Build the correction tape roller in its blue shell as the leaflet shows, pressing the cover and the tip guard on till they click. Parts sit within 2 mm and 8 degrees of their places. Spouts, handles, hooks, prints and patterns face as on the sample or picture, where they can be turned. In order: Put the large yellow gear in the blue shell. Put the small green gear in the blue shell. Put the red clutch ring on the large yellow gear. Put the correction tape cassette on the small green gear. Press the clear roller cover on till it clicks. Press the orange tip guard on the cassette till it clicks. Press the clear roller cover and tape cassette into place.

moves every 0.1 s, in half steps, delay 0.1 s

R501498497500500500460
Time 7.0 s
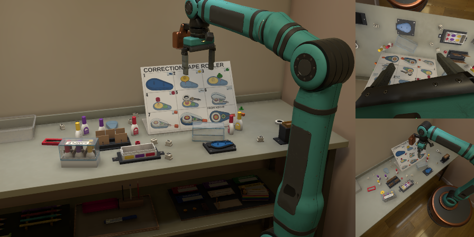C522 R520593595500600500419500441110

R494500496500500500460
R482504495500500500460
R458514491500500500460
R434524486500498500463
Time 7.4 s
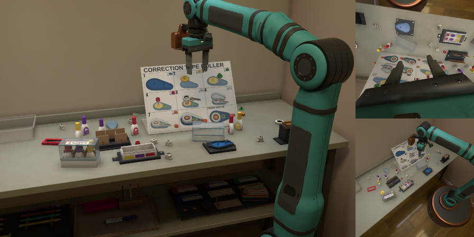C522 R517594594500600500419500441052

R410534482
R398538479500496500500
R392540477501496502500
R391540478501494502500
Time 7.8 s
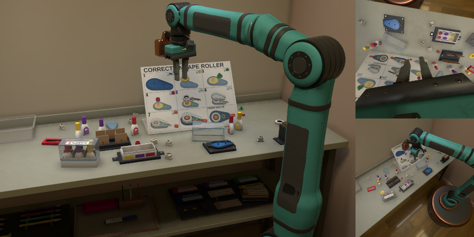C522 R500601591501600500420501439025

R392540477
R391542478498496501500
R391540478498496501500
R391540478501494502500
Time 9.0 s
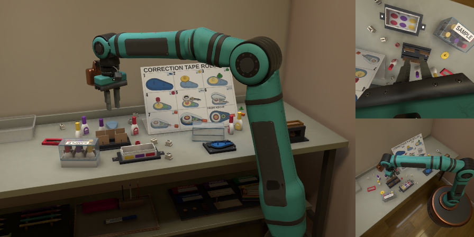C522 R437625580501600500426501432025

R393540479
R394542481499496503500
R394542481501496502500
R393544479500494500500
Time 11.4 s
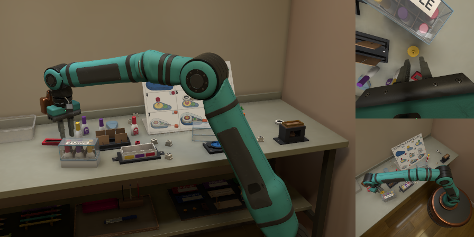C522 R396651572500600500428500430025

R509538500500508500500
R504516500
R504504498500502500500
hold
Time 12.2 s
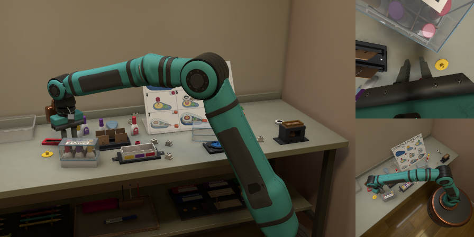C522 R398659572500600500424500435025

R503472501500498500500
R500446500500490500500
R492426497500478500500
R471416494501464502500
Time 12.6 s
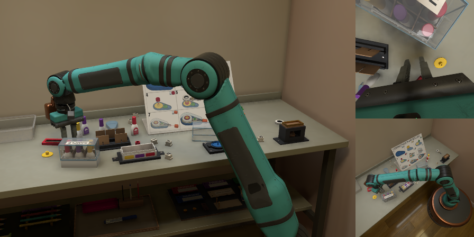C522 R398655573501600500425500433025

R449424490500454500500
R432454487500454500500
R427486485500462500500
R448512489498476501500
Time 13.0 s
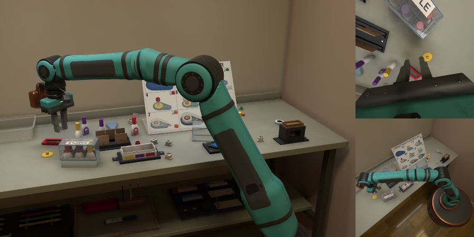C522 R389641571500600500445501416025

R478520495
R498512501
hold
R502500499
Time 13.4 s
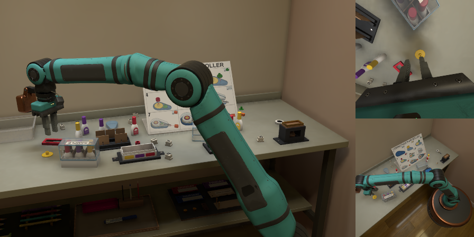C522 R383644570500600500455500411025

hold
hold
R493506499500498500500
R483520497500494500500
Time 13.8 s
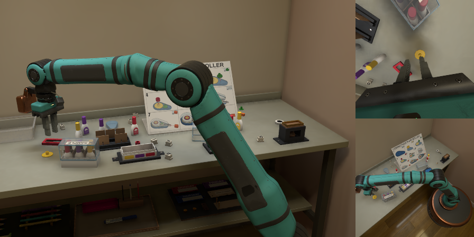C522 R382645570500600500455500411025

R471546494500490500500
R465562492500486500500
R474562492500486500500
R489546496501490502500
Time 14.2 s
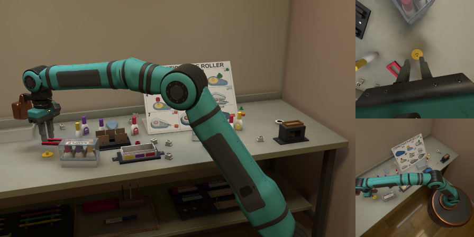C522 R377652569500600500460500408025

R502520499
R504506500
R502498499500500500500
R502498499
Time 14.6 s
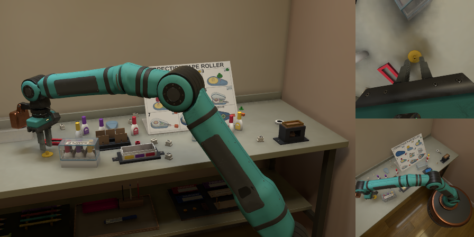C522 R376659569500600500464500407025

hold
hold
R502506499
R502516499
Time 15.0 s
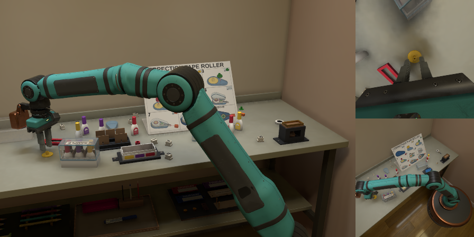C522 R376659569500600500464500407025

R502524499
R503522501
R503514501
hold
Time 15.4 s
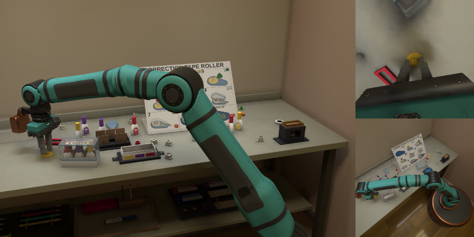C522 R376664569500600500464500407025

hold
R504496498500500500475
hold
hold
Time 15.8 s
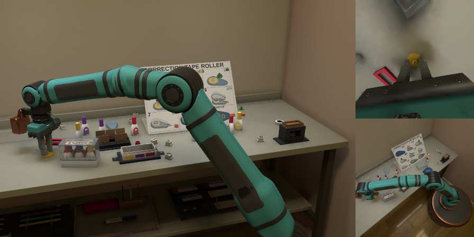C522 R376664569500600500464500407013

hold
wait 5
R502482499
R503464501
R509434500
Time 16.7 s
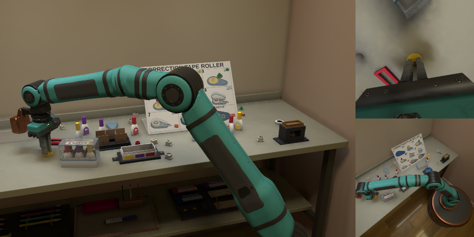C522 R376663569500600500464500407011

R521412502
R543398502
R566400505
R589418507500498500500
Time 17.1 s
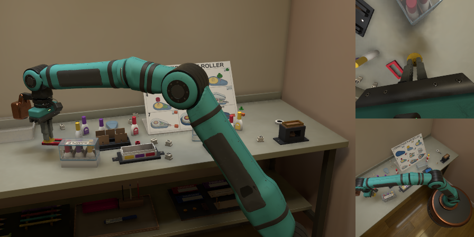C522 R381647569500600500464500407011

R605438509
R617460510
R621476510
R625490508
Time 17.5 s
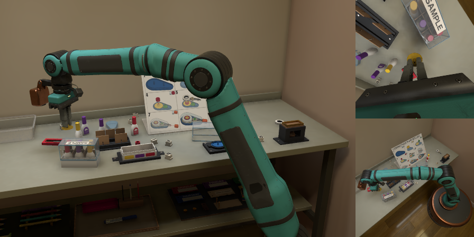C522 R400637571500600500465500406011

R626494510
R626496510500498500500
R626496510
R626498510
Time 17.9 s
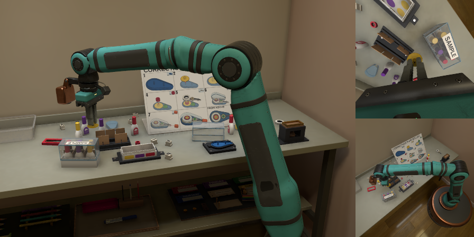C522 R424636572500600500465500406011

R626496510
R626496510
R626496510
R626496510
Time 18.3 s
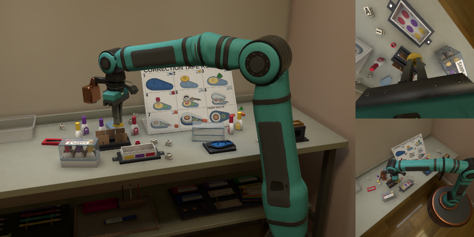C522 R447636574499600500465500406011

R625496508502498499500
R625496508
R626498510
R626498510
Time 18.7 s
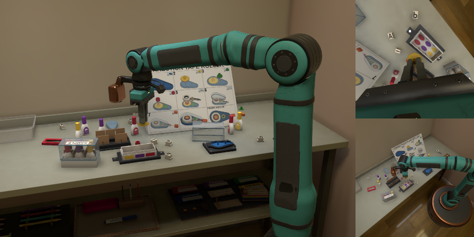C522 R471636576499600500466500406011

R624498511499498498500
R623496509
R624498511
R626498510
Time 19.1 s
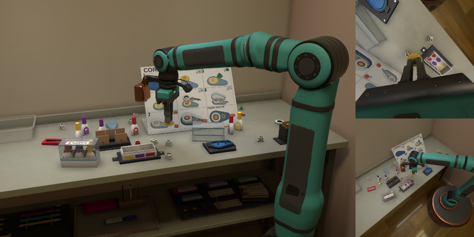C522 R494636578500600500467500406011

R626498510
R625504508
R623512509
R617528510502498499500
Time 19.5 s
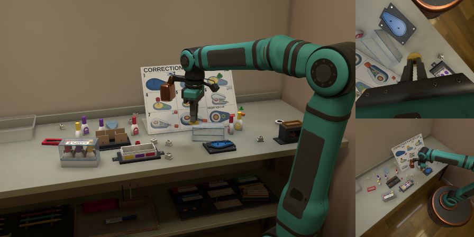C522 R518637580499600500467500406011

R608546510
R585568507
R557580504
R529570502
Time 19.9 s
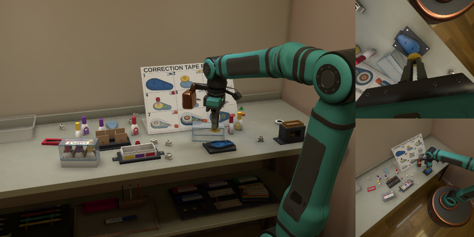C522 R536647581499600500468500405011

R511548499
R502524499500500500500
hold
hold
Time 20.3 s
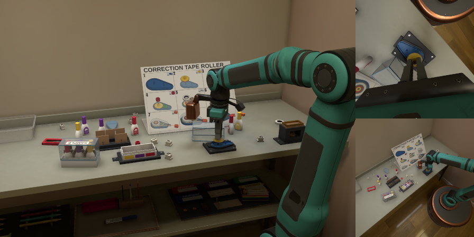C522 R539656582500600500468500405011

hold
hold
hold
hold
R499498498
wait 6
R501508497
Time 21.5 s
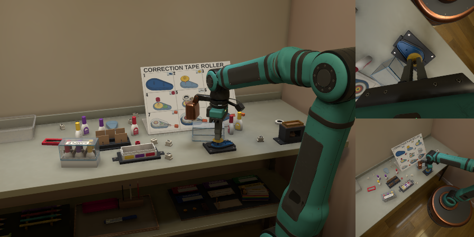C522 R538656582500600500468500405011

R500518496
R500520496
R499516498
R502512499
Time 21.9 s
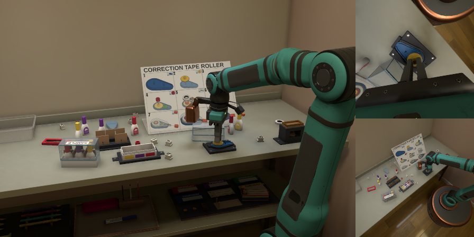C522 R538659581500600500468500405011

R502510499
hold
hold
R499500498
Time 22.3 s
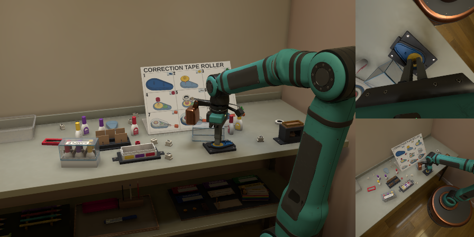C522 R538661581500600500468500405011

hold
hold
R502500499500500500510
R502500499500500500506
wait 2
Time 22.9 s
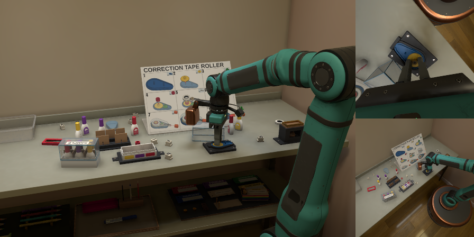C522 R538661581500600500468500405017

R499496498
hold
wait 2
R502484499
R502466499
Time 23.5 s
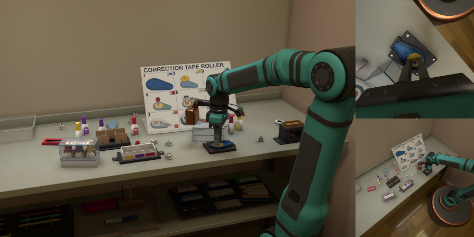C522 R538661581500600500468500405017

R502434499500508500500
R503408501500520500500
R504388509500538500500
R507382515500556500500
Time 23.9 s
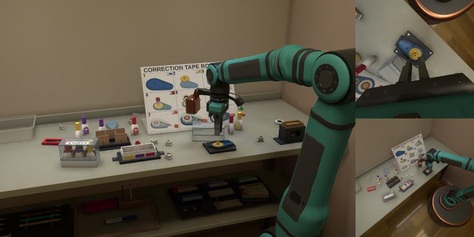C522 R539648582500600500460500408017

R509384524500568500500
R513386534500572500505
R520394548500572500500
R528404560500574500500
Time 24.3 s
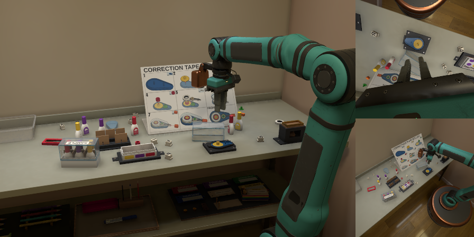C522 R540626587500600500425500433022

R536424578499574498500
R544442590499574498500
R548466599499572498500
R552482604502572499500
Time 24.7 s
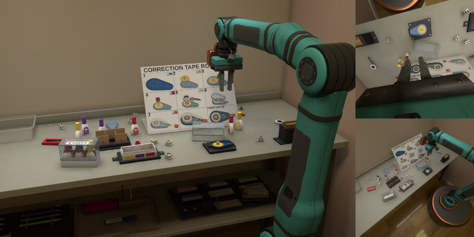C522 R547612602500600500403500476022

R555494605502572499500
R556498606500572500500
R556500606499572498500
R554502607499574498500
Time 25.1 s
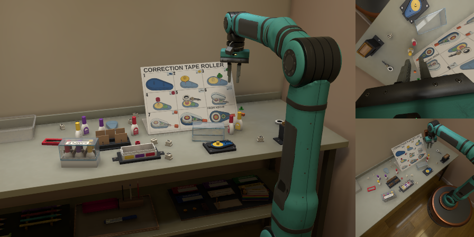C522 R557611622499600500403499523022

R551500606501574497500
R549500607502572499500
R546500609502572499500
R542500610502572499500
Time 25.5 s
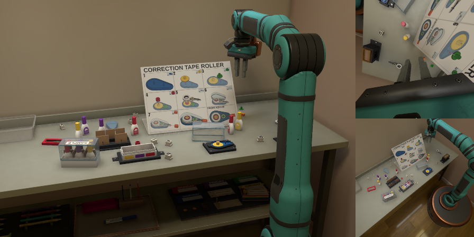C522 R567611642499600500425500566022

R538500610499572498500
R533498610499572498500
R528500613502572499500
R521506612502568499500
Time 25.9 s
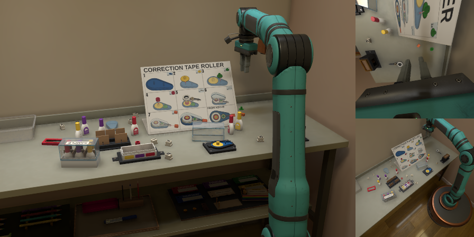C522 R574611664500600499464501593022

R512534602502554499500
R506568585500538500500
R504598560500520500500
R501612539
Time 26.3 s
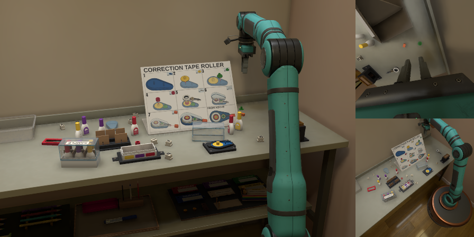C522 R577620683500600500496500600022

R499618522
R499620512
R500616504
R499606503
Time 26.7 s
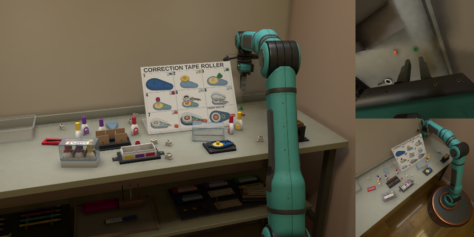C522 R577643688500600499498501600022

R498582501
R499552498
R501522497
hold
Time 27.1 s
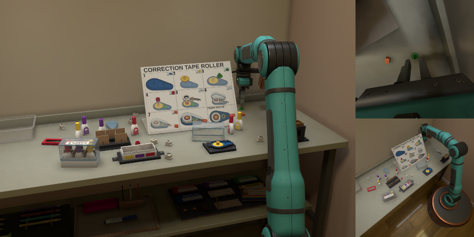C522 R577658688500600499498501600022

hold
hold
hold
R498496496
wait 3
R501508497
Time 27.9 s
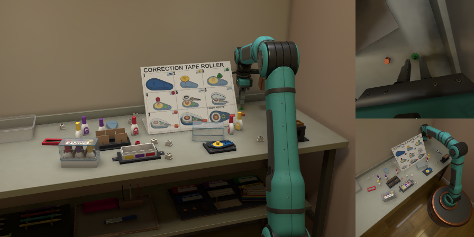C522 R577658688500600500498500600022

R501518497
R501528497
R500526496
R500516496
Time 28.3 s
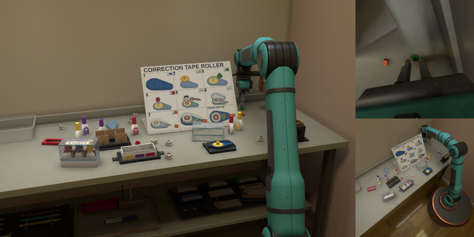C522 R577661688500600500498500600022

hold
R499498498
R499498498500500500478
hold
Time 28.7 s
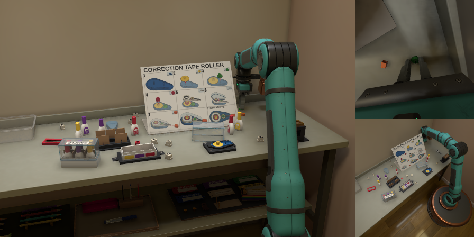C522 R577664688500600500498500600022

hold
hold
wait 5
R501484497
R501466497
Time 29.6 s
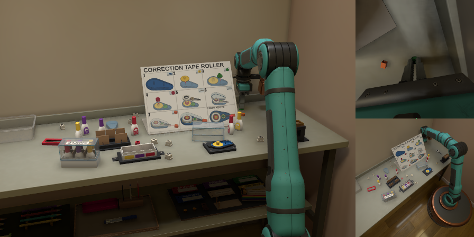C522 R577664688500600500498500600008

R499434498
R498410496
R497390495
R498380492
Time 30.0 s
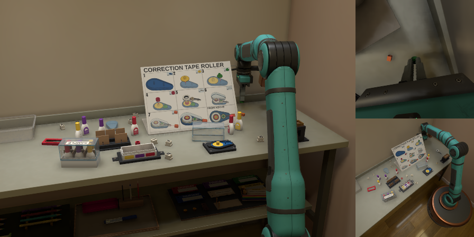C522 R577651688500600500498500600008

R497376488
R497376484
R494376477
R491380467
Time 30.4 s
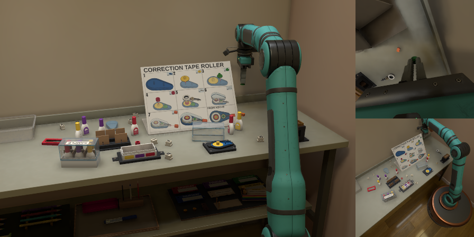C522 R576628686500600500498500600008

R485392449
R480412428
R472444405
R467474390
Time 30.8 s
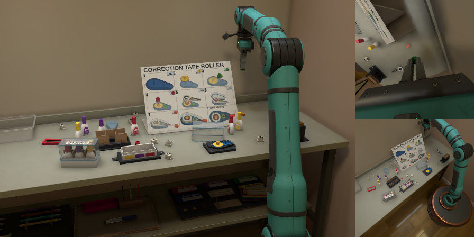C522 R573610676500600500498500600008

R465494382
R466498379
R466498379500498500500
R464496380
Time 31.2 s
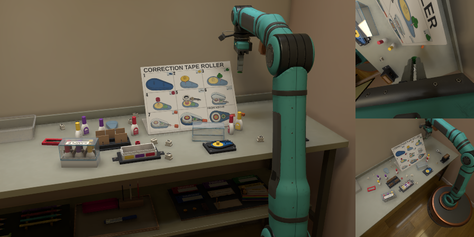C522 R567608654500600500498500600008

R465496382
R464496380
R466498379
R466498379
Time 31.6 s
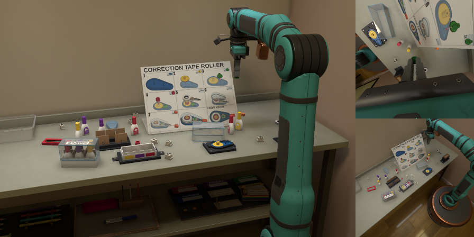C522 R560608632500600500497500600008

R465498382
R465500382
R466512384
R468528387
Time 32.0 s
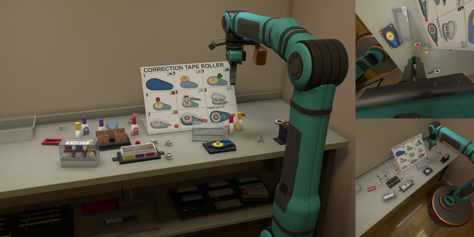C522 R553609609500600500497500600008

R470552397
R474572411
R481590430
R486604445
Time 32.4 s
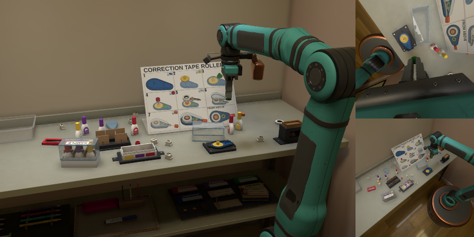C522 R548620591500600500497500600008

R490612460500498500500
R494614472
R496610482
R499602489
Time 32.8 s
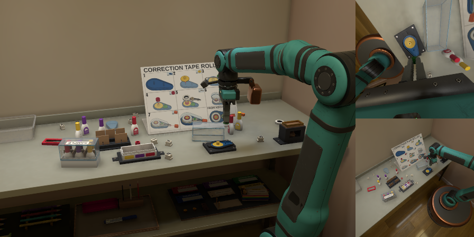C522 R546641584500600500496500600008

R502578495
R501550497
R501522497
hold
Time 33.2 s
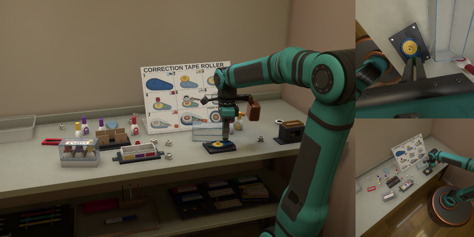C522 R546656583500600500496500600008

hold
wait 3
R502500499
hold
hold
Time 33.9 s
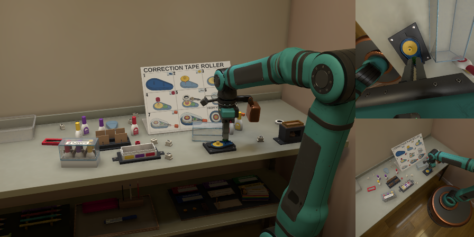C522 R546656583500600500496500600008

hold
R503506501
R503514501
R503516501
R501514497
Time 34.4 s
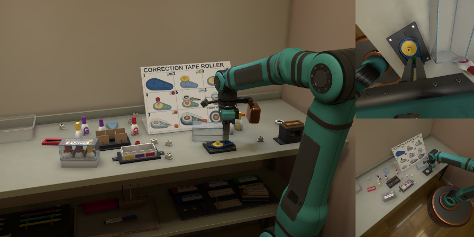C522 R546658583500600500496500600008

R501512497
R499510498
hold
hold
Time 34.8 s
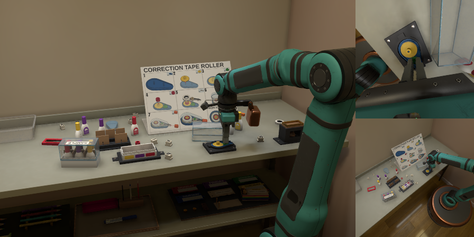C522 R546660583500600500496500600008

R501500497
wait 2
R502500499500500500510
R502500499500500500506
hold
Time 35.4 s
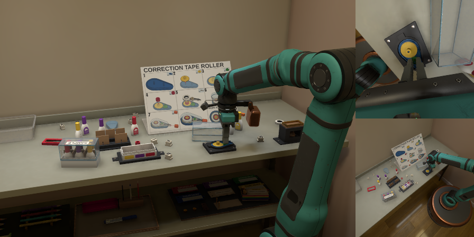C522 R546661583500600500496500600018

hold
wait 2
R499484498
R497466499
R488436499
